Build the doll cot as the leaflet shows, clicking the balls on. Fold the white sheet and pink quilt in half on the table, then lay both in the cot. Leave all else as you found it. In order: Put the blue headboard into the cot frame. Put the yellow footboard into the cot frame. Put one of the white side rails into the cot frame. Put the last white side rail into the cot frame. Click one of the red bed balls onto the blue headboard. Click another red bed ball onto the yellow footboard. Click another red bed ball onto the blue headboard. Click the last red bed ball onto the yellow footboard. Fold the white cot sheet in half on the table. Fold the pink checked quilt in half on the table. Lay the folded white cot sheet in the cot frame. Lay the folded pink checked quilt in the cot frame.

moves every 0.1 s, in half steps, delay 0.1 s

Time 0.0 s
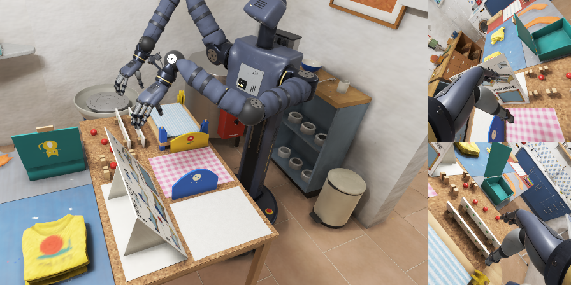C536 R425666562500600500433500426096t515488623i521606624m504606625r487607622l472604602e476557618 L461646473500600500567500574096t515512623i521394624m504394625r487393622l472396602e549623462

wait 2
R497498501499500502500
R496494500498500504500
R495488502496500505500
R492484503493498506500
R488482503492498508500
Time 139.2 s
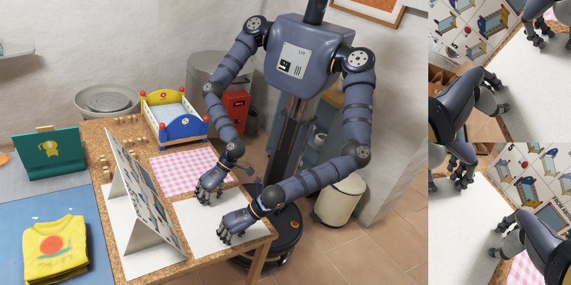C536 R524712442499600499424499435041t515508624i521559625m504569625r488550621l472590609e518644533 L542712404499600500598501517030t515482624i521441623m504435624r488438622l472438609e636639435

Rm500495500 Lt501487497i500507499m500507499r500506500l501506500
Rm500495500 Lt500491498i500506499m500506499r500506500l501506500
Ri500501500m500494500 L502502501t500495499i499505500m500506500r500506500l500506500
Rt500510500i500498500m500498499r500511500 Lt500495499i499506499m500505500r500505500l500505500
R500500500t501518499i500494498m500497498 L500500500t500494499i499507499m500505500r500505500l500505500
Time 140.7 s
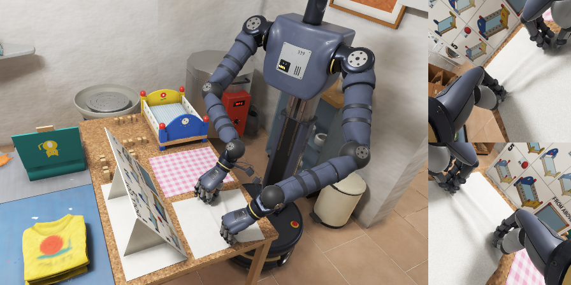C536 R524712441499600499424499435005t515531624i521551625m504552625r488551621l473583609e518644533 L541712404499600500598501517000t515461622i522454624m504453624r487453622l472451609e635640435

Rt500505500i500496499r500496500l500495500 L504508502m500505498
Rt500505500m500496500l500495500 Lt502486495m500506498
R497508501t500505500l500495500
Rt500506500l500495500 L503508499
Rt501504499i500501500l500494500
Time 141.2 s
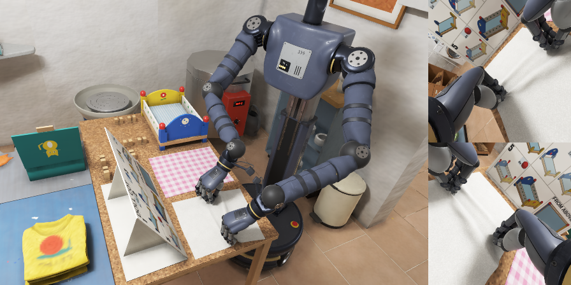C536 R525712442499600499424499435000t515535625i521547625m504546625r488547621l473575609e518644533 L541712404498600500598502517000t514460622i522454624m504454625r487453622l472451609e635640436

Rt501511497i499497499m500498499l500488500
Rt502518493i499492497m501496498l500481500 Lt503487495
R496506500t503523491i499490496m501495497l500481500 L503506499
R492494499i499490496 L501494498
R490480498 L497480497
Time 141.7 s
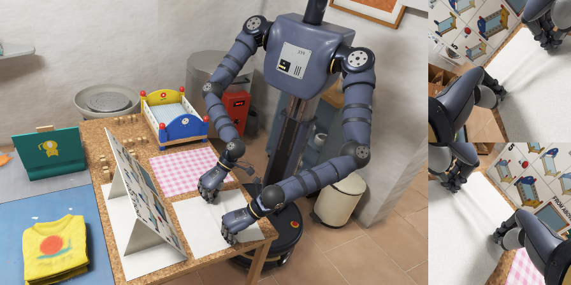C536 R525712442500600499424499435000t515539624i521547624m504545625r488547621l471554610e518645533 L541712404498600500598502517000t514459622i522454624m504456624r487453622l472451609e636640436

R493464495 L493464495
R493458497 L493458497
R494462498 L493462497
R494470498t502513496i498496498m500502499r500504500l500504500 L493468497
R496482498 L496482498
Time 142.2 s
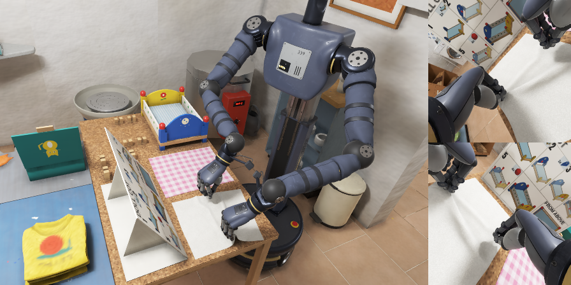C536 R522704441499600499424499435000t515540624i522547625m504545624r488547621l472549609e515642533 L540704403499600500598501517000t514459622i522454624m504456625r487453622l472451609e637637433

R498494499t502513495m500500499
Rt502510496i499494497m500499499
Rt501501499i500499499m500501500
Rt501500500i500499500r500501500l500501500 L499502502t503488495m500502498
R502508501t500490502i501510503m500512503r499511502l498510502 L498510499t502497499i499500500m500492501r499491501l497492502
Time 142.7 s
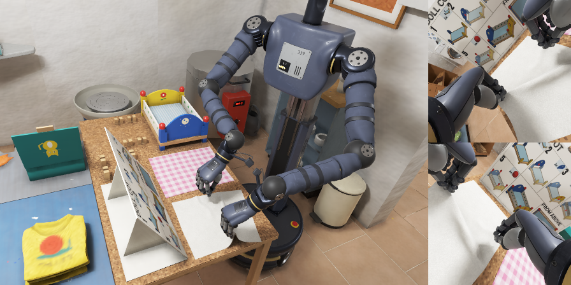C536 R522701441499600499424499435000t514541623i521550625m504549624r488551621l472553609e514642533 L540702403499600500598501517000t514459622i522454624m504456625r487453622l472451609e637636433

R506516502t500472502i502526503m499528503r499524503l497525502 L498520499t501517502i500480503m498471505r498476502l498479503
R506518502t500461500i500544499m500537501r500535501l500536499 L497524501t501530503i500465502m498462503r500470501l499469501
R504516502t500469499i499532498m500532498r501532498l501526497 L500522500t501529502i500471501m500476500r500473499l502475499
R503512503i499520497l501514497 L500516500t500517500i499480498m502486497r502486498
R503508503i500511497m500508499l502508497 L498510499r501493498l502492498
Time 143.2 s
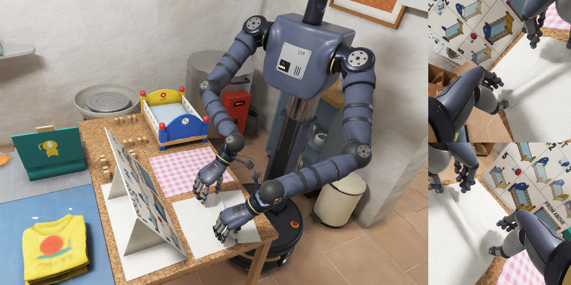C536 R523705441499600499424499435066t515505625i522586629m504586626r487586623l470588610e515643534 L539707403499600500599501517047t515484625i522424627m502421628r487422623l470421611e635638434

R502504501i500509497 L498504499
R500502500i500507497 Ll501497499
Re497494497 L500502500r500499500
hold
R500500500i500499499
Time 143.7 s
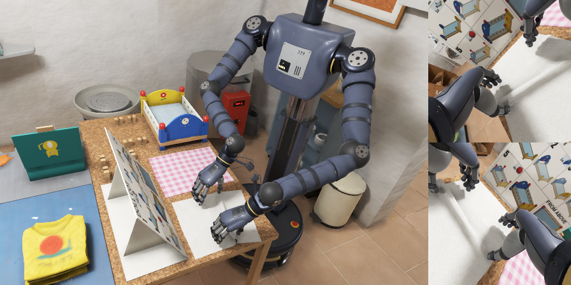C536 R523706441499600499424499435081t515499624i521596626m504594625r488595622l472596607e515643533 L539708403499600500598501517060t515491624i521416625m504416626r487416621l472413609e634638435

hold
Ri500498500
hold
R500502500
hold
L500502500
hold
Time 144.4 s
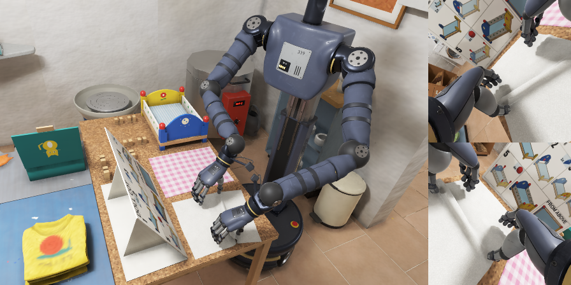C536 R523706441499600499424499435080t515499624i521594625m504594625r488595622l472596607e515643533 L539708403499600500598501517060t515491624i521416625m504416626r487415621l472413609e634638435

hold
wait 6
R500504500 L498502499t500508500i500492500m500492500r500492500l501496499
R498508499 L494502498t500512500i500488500m500488500r500488500l500492498
R498510499 L493502497l500493498
R497508501 L493504497l500494498
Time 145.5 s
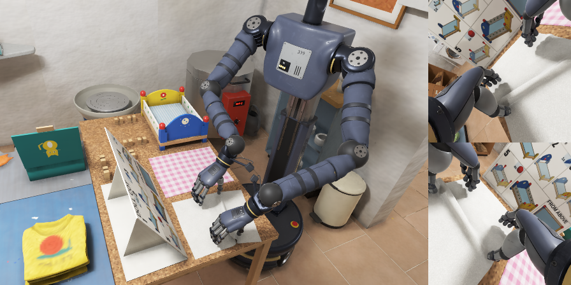C536 R523707441499600499424499435080t515499624i521594625m504594625r488595622l472596607e516643533 L539709402499600500598501517074t515498625i521408626m504409626r487408622l473409608e633638435

R498508499 L493504497
R498510499 L493504497l500498499
R500512500 L494510498
R500514500 L496514498
R500512500 L498512499
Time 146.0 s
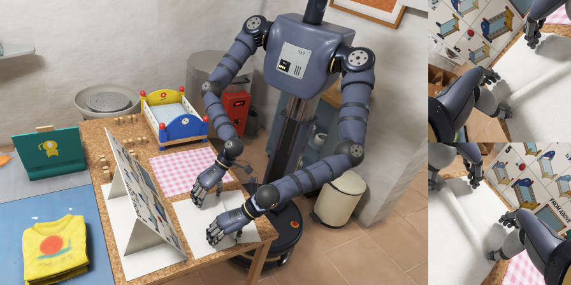C536 R522710441499600499424499435080t515499624i521594625m504594625r488595622l472596607e517644533 L537711402499600500598501517084t515503624i521404625m504404626r487403622l473404607e630639436

R500510500 L500510500
R500506500
L502504501m499499500
Rt501500500
hold
Rt501504500i500495500m500496500r500496500l500496501 Lt501495500i500504500m500504500r500504500l500504502
R498504499m500495500r500495500l500496502 L501506498i500505500m500505500r500505500l500505502
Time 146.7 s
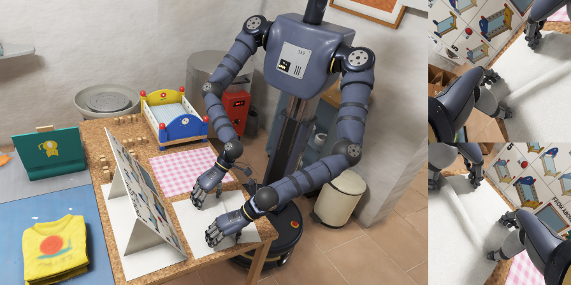C536 R522712441499600499424499435080t515499624i521594625m504594625r488595622l472596607e518644533 L536712402499600500598501517084t514503624i521404625m504404625r487403622l473405607e628639436

Rt500505500i500495500r500495500 Lt500494500i500505500r500505500
Rt500506500i500495500m500495500r500495500l500491501 L502506501t500493500i500505500m500505500r500505500l500504501
Rt500506500i500495500m500495500r500495500l500492501 Lt500493500i500505500m500505500r500505500l500505501
R500506500t500506500i500495500r500495500l500494500 Lt500492501i500505500m500505500r500505500l500505500
Rt500506500i500495500m500495500r500495500l500495500 Lt500492501i500505500m500505500r500505500l500504500
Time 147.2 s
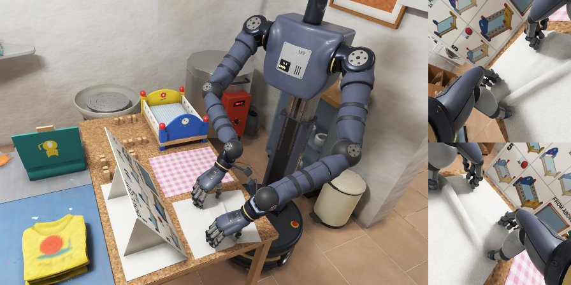C536 R522712441499600499424499435071t515502624i521586625m504591625r488587622l472585609e518644533 L536712401499600500598501517075t515499624i521412625m504406625r488411621l473412609e628639437

Rt501507500i500495500m500495500r500495500l500494500 Li500505500m500505500r500505500l500504500
R498504499t501507500i500495500r500495500l500494500 Lt501498500i500505500m500505500r500505500l499504500
Rt501507500i500495500m500495500r500495500l500494500 Li500505500m500505500r500505500l500504500
Rt500507501i500495500m500495500r500495500l500494500 Li500505500m500505500r500505500l500504500
Rt500507501i500495500r500495500l500494500 Li500505500m500505500r500505500l500504500
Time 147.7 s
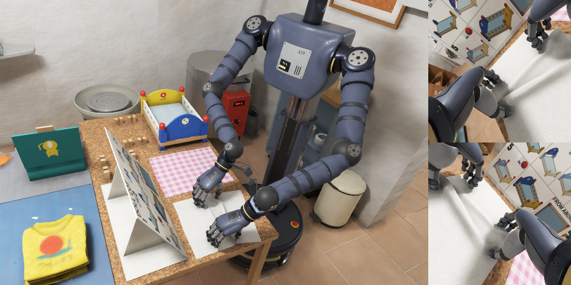C536 R523712441499600499424499435062t515506624i521578625m504587625r488579622l472576609e518644533 L536712402499600500598501517069t515499624i521418625m504412625r488419621l472420609e628639437

Ri500495500m500495500r500495500l500495500 Li500505500m500505500r500505500l500504500
Ri500495500m500495500r500495500l500495500 Li500505500m500505500r500505500l500504500
Ri500495500m500495500r500495500l500495500 L500508500i500505500m500505500r500505500l500504500
Ri500495500m500495500r500495500l500495500 Lm500505500r500505500l500504500
Ri500495500m500495500r500495500l500495500 Li500505500m500505500r500505500l500505500
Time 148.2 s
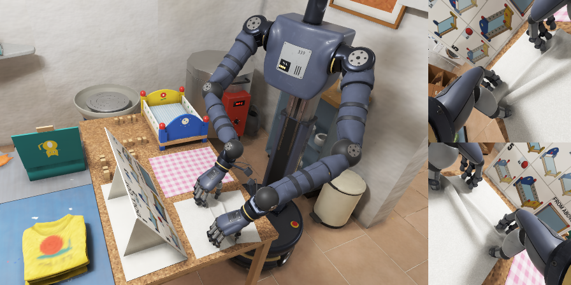C536 R523712441500600499424499435052t514508625i521571625m504580625r488571622l472567609e518644533 L536712401498600500598502517064t515499624i521421626m504419625r488427622l472426609e628639437

Rt501501500i500495500m500495500r500495500l501495500 Li500505500m500505500r500505500l500505500
Ri500495500m500495500r500495500l501495500 Lm500505500r500505500l500505500
Ri500495500m500495500r500495500l500495500 Li500506499m500505500r500505500l500505500
Ri500494500m500495500r500495500l500495500 Lm500505500r500505500l500505500
Ri500493500m500495500r500495500l500495500 L504508500m500505500r500505500l500506500
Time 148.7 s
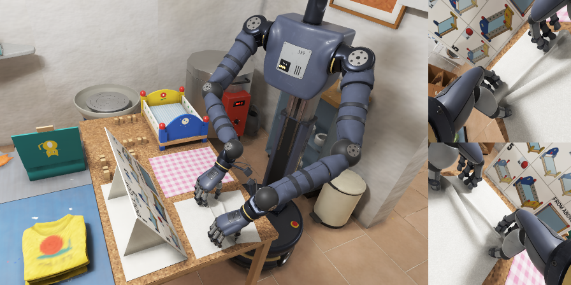C536 R522712441499600499424499435046t515507625i521564626m504573625r488563622l473559609e518644533 L536712401498600500598502517059t515499624i521422626m504427625r488435622l472434609e628639437

Rt500501500i500492499m500495500r500495500l500495500 Li500504500m500505500r500505500l500506500
Ri500498499m500495500r500495500l500495500 Li500504501m500501500r500505500l500506500
Rm500495500r500495500l500495500 L504506500r500505500l500506500
Rm500495500r500495500l500496500 Li500505500r500505500l500506500
R500504500m500494500r500495500 Li500507500r500505500l501506500
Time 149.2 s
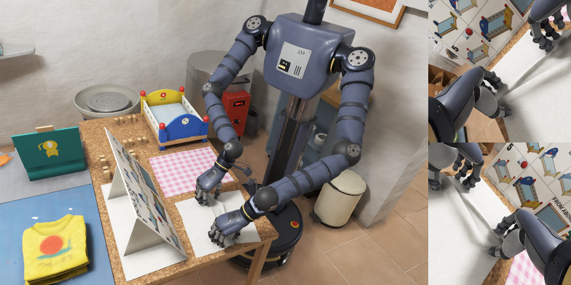C536 R522712441499600499424499435038t515509625i521560625m504565626r488555622l472551609e518644533 L536712401498600500598502517054t515497624i521429626m504429625r488443622l472443610e628639437

Rm500494500r500495500 L502508501r500505500l501506500
Rm500494500r500495500 Lt500490501i499505499m500502500r500490500l500492500
R501504503t500513499i500497499m500498499r500504500l500506500 Lt500482500i499508498m500505499r500489500l500486499
Rt501521498i499493498m501496498l501507500 Lt501474497i499513496m500508498r500492500l500488499
Rt502527496i499489497m501494497r500504500l500505500 Lt501473496i500512496m500508498r500501500l500497500
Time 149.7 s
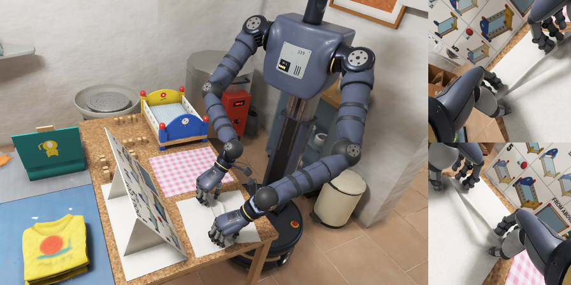C536 R522712441499600499424498435033t515511625i521560625m504560626r488549622l472550609e518644533 L536712401498600500598502517045t515493625i521434625m504431625r487440622l472441609e628639437

Rt502524495i499489497m500493498r500499500l501500500 L498506499t501476496i500510498m500508499r500505500l500503500
Rt501515496i500491498m500494499r500497500l500497500 L496502498500500500500t500501501i500496503m500500502r500503500l500503500
Rt500508498i500494499m500495500r500496500l500495500 Lt499508502i500496503m500501502r500506500l500505500
Rt500508498i500493498m500495499r500495500l500495500 Li500499502m500502501r500506500l500505500
Rt501507498i499493498m500495499 L502502501i500502501m500504501r500506500l501505500
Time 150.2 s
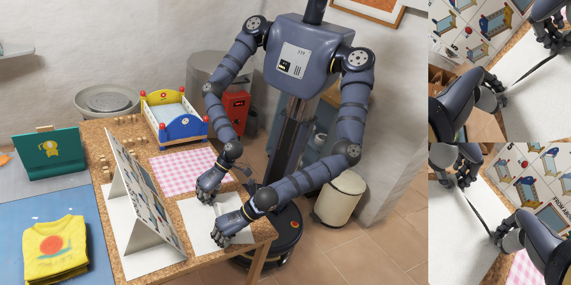C536 R522712441499600499424499435000t516539621i521548623m504551623r488550622l472552609e518644533 L536712401499600500598501517019t515475623i521443624m504439625r487443622l472440609e628639436

Rt501509497i499491497m500495499 Li500504500m500505500r500506500l501505500
Li500505500m500505500r500506500l500505500
Rt502510497i500490497m500497500 Li500506500m500505500l500505500
R502502501 L504504500i500506499m500505500l500504500
Rt502511497i499490496m501497500 L504506500i500507498m500505500
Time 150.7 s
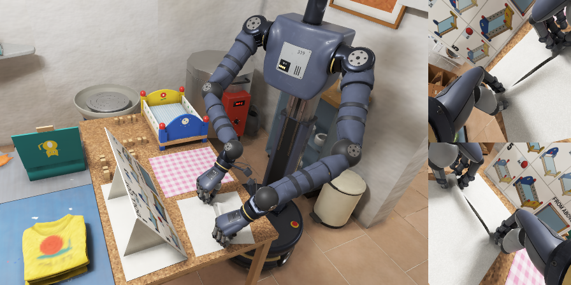C536 R522712441499600499424499435000t515539621i521547624m504545623r488547622l473549609e518644533 L536712401499600500598501517019t515480624i521446626m504446625r487453622l472449609e628639436

Rt502513496i498490495m501496499 L504506500m500505499
L504508500t501490499m500502499
Lt501482497i499505498m500503498
R501502498i496491496 Lt502475494i499509496m500504497
Rt501513495 Lt502476494i499509496m500505498
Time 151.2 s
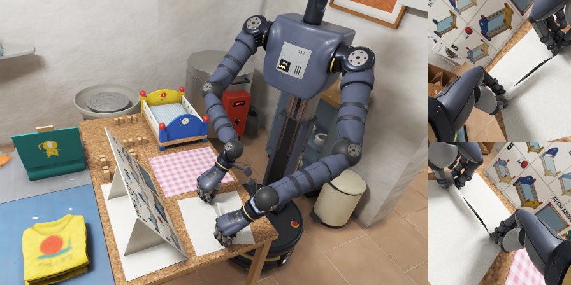C536 R523712441499600499424499435000t516540622i524546624m505544624r488547622l473549609e518644533 L537712401499600500598501517008t515476624i520454624m504452624r487453622l472451609e629639436

R498502499 L496504500
hold
Lt502482495i500510496m501505499
Lt502481495
Lt502481494
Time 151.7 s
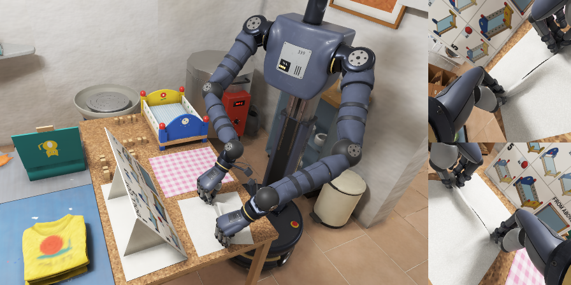C536 R523712441499600499424499435000t515540622i524546624m505544624r488547622l473549609e518644533 L537712401499600500598501517000t515469623i521455624m504454624r487453622l472451609e628639436

Lt502480494i497507497m500505498
hold
R496494498 L499498502
R491482496500502500500 L500486500t503480494i499509496
R487470495 L500472500500502500500
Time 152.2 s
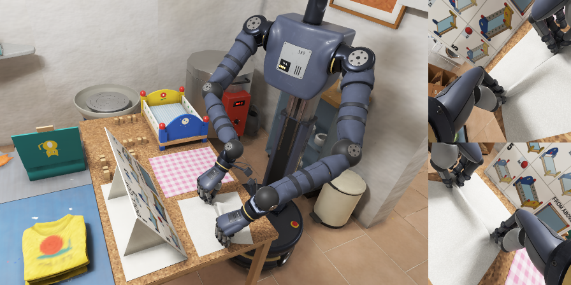C536 R522712441499600499424499435000t515541622i524546624m505544624r488547622l473549609e518644533 L537712401499600500598501517000t514468624i520454624m504454625r487453622l472451609e629639436

R487462495500502500500t502512496 L502460501
R492462494 L504460502
R493474495 L503474499t502481493
R496490498i496494497m500501499r500504500l500504500 L500490500
hold
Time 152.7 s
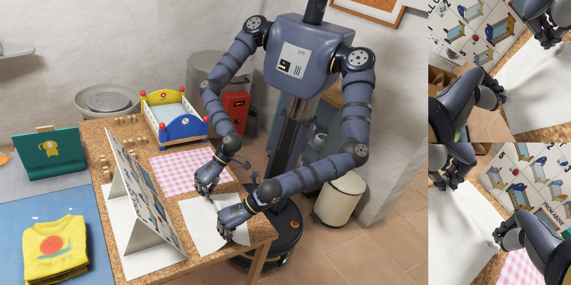C536 R520703440499600499423499436000t515541622i524546624m505544624r488547622l473549609e515642533 L537704402499600500599501517000t515467624i522454624m504454625r487453622l472451609e632637434

Rt502512495
Rt501505498i499494497m500501499
Rt500495501i500499499m499503501
Ri500499500
R500498500t500495501 L500498500
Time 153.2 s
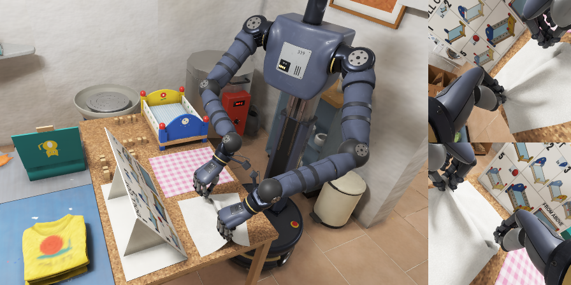C536 R519703440499600499423499436000t515541622i521550625m504547624r488551622l472553609e515642533 L537704401499600500599501517000t515467624i522454624m504454625r487453622l472451609e632636434

R498492499 L497492501
R498488499500498500500t501506498i500496498m500499499 L497486501499498502500
Rt502514495i499492496m501497498 L500488500
R499496502t502516495i499491496m501496498
Rt501505499i499496499m500499500
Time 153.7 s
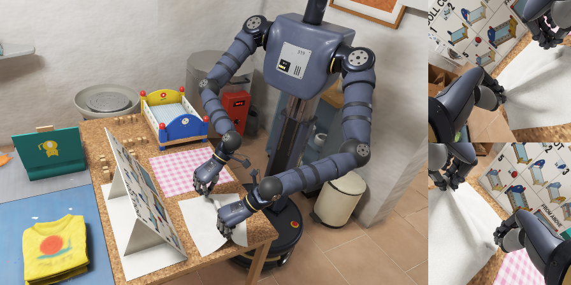C536 R519702439499600499424499436000t514540622i521548625m504548624r488551622l472553609e514641533 L537701402499600500598501517000t515467624i522454624m504454625r487453622l472451609e633636433

R500500500t501496501i500501500m500501501
hold
Rt501497501r500501500
R504502502t501493501i501510502m499509501r499508501l498508501 L500504500
R506504502t500483502i501522504m499521502r499522501l498518502 L502508501
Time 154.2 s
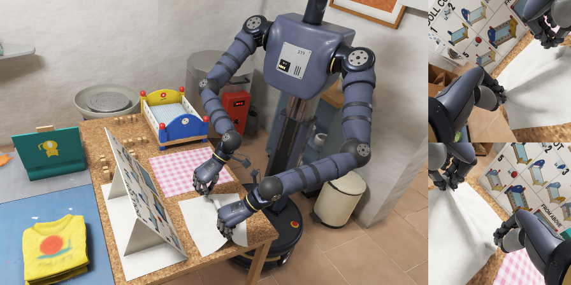C536 R519701440499600499424499436000t514536623i521547624m504549625r488551622l472553609e514641533 L537701401499600500598501517000t515467624i522454624m504454625r487453622l472451609e633636433

R506504502t500477501i501531502m500530501r500524500l500527500 L501510503
R506502502t500481500i500529499m501520499r501522499l501521499 L502510501
R506502502t501490500i499517497m501513499r501513499 L502510501
R506502502l501506499 L502508501
R505504504 L502508501
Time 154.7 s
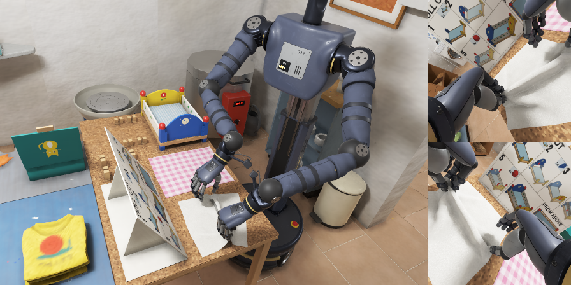C536 R520702440499600499424499436052t515512624i521580626m504579625r488581622l472581610e514642533 L537704402499600500598501517000t515467624i522454624m504454625r487453622l472451609e633637434

R505504504 L502510501
R505504504 L501510503
R507504503 L501510503
R507504503 L502510501
R506502502 L502508501
